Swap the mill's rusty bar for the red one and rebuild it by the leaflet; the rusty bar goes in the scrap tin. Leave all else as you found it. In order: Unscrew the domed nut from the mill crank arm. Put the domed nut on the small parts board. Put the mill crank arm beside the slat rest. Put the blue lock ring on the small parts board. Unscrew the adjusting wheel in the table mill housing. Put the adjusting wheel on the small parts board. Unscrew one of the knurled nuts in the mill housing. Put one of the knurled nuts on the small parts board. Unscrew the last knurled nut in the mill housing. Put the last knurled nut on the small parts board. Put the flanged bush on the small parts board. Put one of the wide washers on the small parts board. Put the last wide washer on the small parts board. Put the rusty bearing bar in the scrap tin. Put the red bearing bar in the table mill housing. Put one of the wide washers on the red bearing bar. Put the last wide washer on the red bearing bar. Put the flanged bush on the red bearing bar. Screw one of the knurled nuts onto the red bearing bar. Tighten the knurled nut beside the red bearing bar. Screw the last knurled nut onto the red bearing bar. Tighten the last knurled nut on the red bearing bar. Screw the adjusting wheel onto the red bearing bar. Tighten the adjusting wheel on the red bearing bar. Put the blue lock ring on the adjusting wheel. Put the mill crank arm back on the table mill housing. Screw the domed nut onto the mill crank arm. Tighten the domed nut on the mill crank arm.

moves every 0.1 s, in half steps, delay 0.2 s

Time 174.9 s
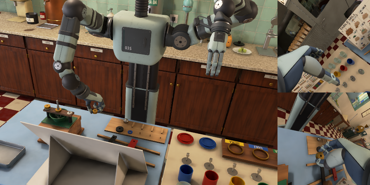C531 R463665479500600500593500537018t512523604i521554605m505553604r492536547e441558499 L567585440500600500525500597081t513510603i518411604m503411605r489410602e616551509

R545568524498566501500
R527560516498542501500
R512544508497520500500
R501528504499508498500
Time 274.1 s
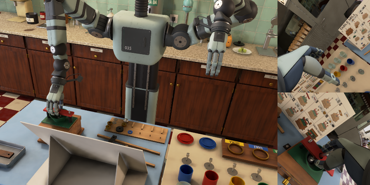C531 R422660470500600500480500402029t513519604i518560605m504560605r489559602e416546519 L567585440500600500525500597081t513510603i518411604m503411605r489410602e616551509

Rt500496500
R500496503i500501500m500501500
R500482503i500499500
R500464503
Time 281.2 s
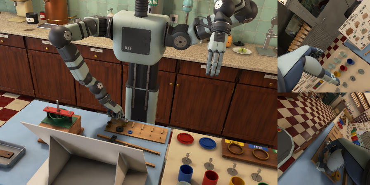C531 R483692502500600500597500474009t514524591i515553592m505537557r492534552e425584497 L567585440500600500525500597081t513510603i518411604m503411605r489410602e616551509

R461438473500536500500r500500498
R444430461500552500500m500501498r500501498
R436428455500568500500
R434430452500578500500e471428552
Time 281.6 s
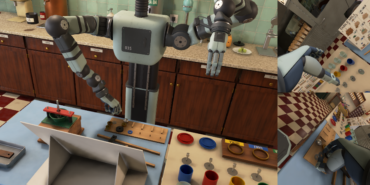C531 R477679498499600500589501455009t514524591i515553592m505537555r492534550e418569504 L568585439500600500525500597081t513510603i518411604m503411605r489410602e616551509

R432432450500584500500r500501499e497424545
R430438447500588500500
R427444444500588500500
R423450440498582501500
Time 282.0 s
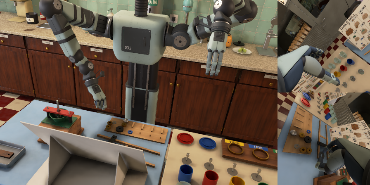C531 R464666488500600500555500417009t514524591i515553592m505538553r492535548e415556513 L567585440500600500525500597081t513510603i518411604m503411605r489410602e616551509

R419460438500574503500m500500499r500501499
R420474442501560502500
R427490447500542500500
R443504462500526500500
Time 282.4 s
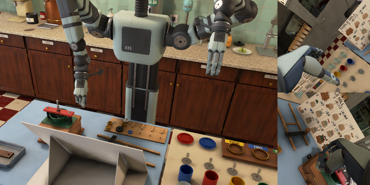C531 R445654474500600500491500400009t514524591i515553592m505538553r492536547e431539516 L568585440500600500525500597081t513510603i518411604m503411605r489410602e616551509

R469518482500512503500
R488518495500504503500
hold
hold
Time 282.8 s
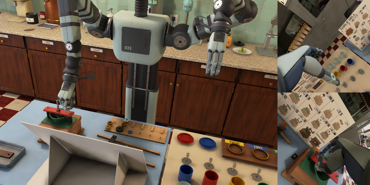C531 R435656467500600500474500403009t514524591i515553592m505538552r492536547e431542513 L567585439500600500525500597081t513510603i518411604m503411605r489410602e616551509

hold
hold
R498502501
R497504500
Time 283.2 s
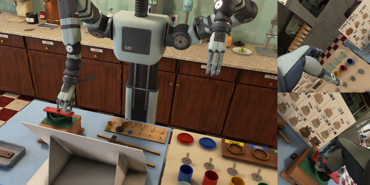C531 R435656466500600500474500403009t514524591i515553592m505538552r492536547e431542513 L568585440500600500525500597081t513510603i518411604m503411605r489410602e616551509

R497506500
R498508501
R500510503
R500512503
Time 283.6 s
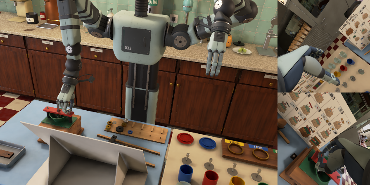C531 R435657466500600500474500403009t514524591i515553592m505538552r492536547e431543513 L567585440500600500525500597081t513510603i518411604m503411605r489410602e616551509

R498512501
R497510503
R498506504
hold
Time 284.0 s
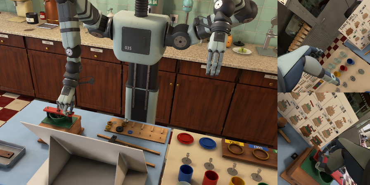C531 R435660466500600500474500403009t514524591i515553592m505538552r492536547e430545511 L567585440500600500525500597081t513510603i518411604m503411605r489410602e616551509

hold
Rt500502499i501497499
Rt500500499i500499500
Rt500499500i500501500
hold
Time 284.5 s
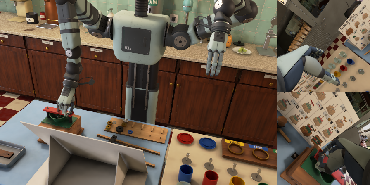C531 R435660466500600500474500403009t514524591i515553592m505538552r492536547e430546510 L567585440500600500525500597081t513510603i518411604m503411605r489410602e616551509

Rt500498500i500502500
Ri500502500
Rt499495500i499507500m500500501
Rt499496500i498508500m500499504r500499504
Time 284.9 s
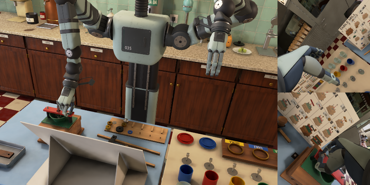C531 R435660466500600500474500403010t514523591i515554591m505538552r492536547e430546510 L567585440500600500525500597081t513510603i518411604m503411605r489410602e616551509

Ri499508500m500498506r500498505
Ri499503500m500499506r500498506
R498488501i500499500m500500505r500499505
R500468503t500501500m500501504
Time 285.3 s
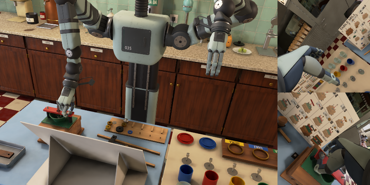C531 R435661466500600500474500403019t514518590i514562591m505536557r492535551e430546510 L567585440500600500525500597081t513510603i518411604m503411605r489410602e616551509

R518462514499492498500r500500502
R549474534499478498500m500500502r500500501
R573496550500458500500
R584518557500438500500
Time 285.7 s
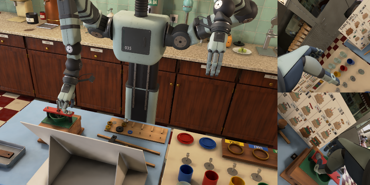C531 R436656467500600500476500403018t514518590i514561591m505537561r492534555e431542514 L567585439500600500525500597081t513510603i518411604m503411605r489410602e616551509

R583538558502424499500
R577550555502416499500
R575556552500410497500
R573562550500404497500
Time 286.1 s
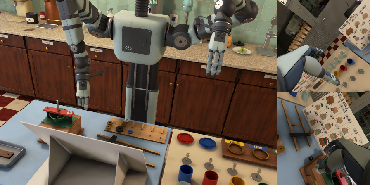C531 R454659478499600500519500402017t514519590i514561591m505536562r492534555e425545514 L568585440500600500525500597081t513510603i518411604m503411605r489410602e616551509

R573568550499406498500
R572572549499416498500
R562572544499430498500
R549568534499450498500
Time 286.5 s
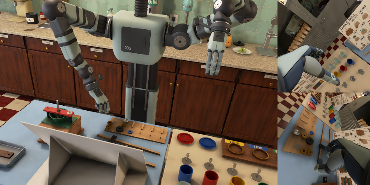C531 R470672489499600500577501437017t514519590i514560591m505536562r492534555e419562506 L567585440500600500525500597081t513510603i518411604m503411605r489410602e616551509

R531560523502468499500
R512546514502484499500
R501528507
R497512503
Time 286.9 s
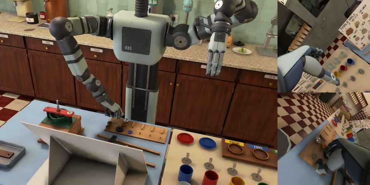C531 R482687496500600500596500472017t514519590i514560591m505536562r492534555e427577497 L568586439500600500525500597081t513510603i518411604m503411605r489410602e616551509

R498502501498500501500
hold
hold
R500508500
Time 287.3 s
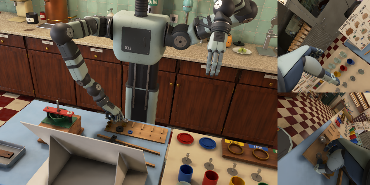C531 R482691496500600500597500474017t514519590i514560591m505536562r492534555e427581496 L567585440500600500525500597081t513510603i518411604m503411605r489410602e616551509

R500516500
R501516502
R500512503
R498506501
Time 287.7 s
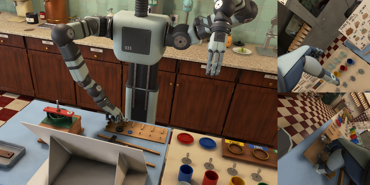C531 R482693496500600500597500474017t514519590i514560591m505536562r492534555e428583496 L568585440500600500525500597081t513510603i518411604m503411605r489410602e616551509

R498502501
hold
hold
Rt500501500i500499501
Rt501504500i501496501
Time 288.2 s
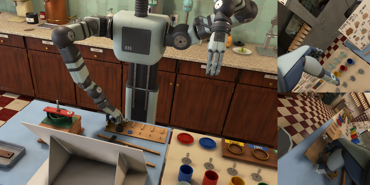C531 R482695496500600500597500474017t514519590i514560591m505536562r492534555e428584496 L567585440500600500525500597081t513510603i518411604m503411605r489410602e616551509

hold
Rt501504500i501495500
Ri500495500
Rt500502500i500495500
Rt500502500i500495500
